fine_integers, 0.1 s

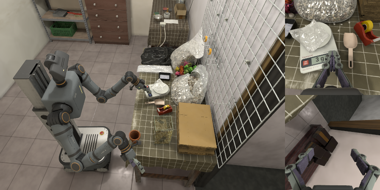R 546 -445 72, 47 -51 -72, 47 -55 69, 106. L 630 185 70, 68 0 -73, 0 -100 0, 0. Camera 569 -805 1132, 0 67 -75, 100 -1 0
54642,-44497,7160,22528,8526,3701,10595,62994,18471,6955,29201,39,11486,0

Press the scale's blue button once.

54673,-44487,7148,22520,8527,3692,10600,63484,18467,5459,29202,48,11485,0
